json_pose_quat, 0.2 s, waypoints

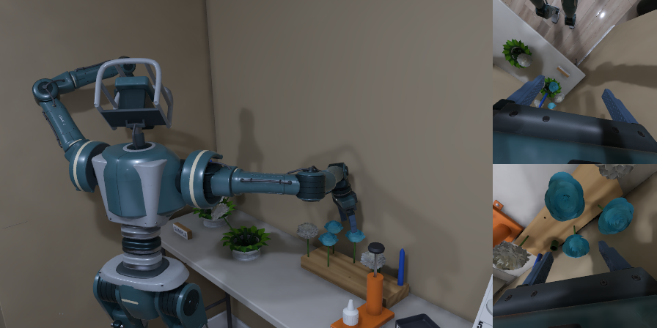R 413 -583 212, 12 -17 -98, 83 56 0, 86. L 340 241 575, 0 0 -100, 0 100 0, 110. Base. Camera -1234 -926 1037, 86 38 -33, 39 -92 -5
{"right": {"position": [0.413, -0.583, 0.212], "rotation": [0.096, 0.466, 0.879, -0.048], "gripper": 0.086}, "left": {"position": [0.340, 0.241, 0.575], "rotation": [0.000, -0.001, 1.000, 0.000], "gripper": 0.110}, "base": [0.000, 0.000, 0.000]}

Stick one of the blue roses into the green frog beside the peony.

{"right": {"position": [0.417, -0.588, 0.199], "rotation": [0.097, 0.461, 0.881, -0.048]}, "left": {"position": [0.340, 0.242, 0.574]}}
